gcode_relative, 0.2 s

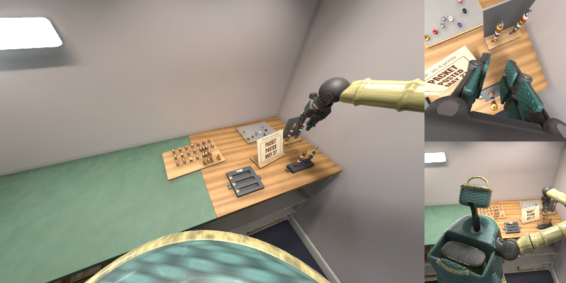R 776 -371 246, 40 -9 -91, -21 -98 0, 27. Base. Camera 132 11 668, 73 10 -68, 14 -99 0

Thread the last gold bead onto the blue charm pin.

G91 G1 X22.1 Y40.2 Z3.7 A-0.1 B0.1 C-7.5 S27.1
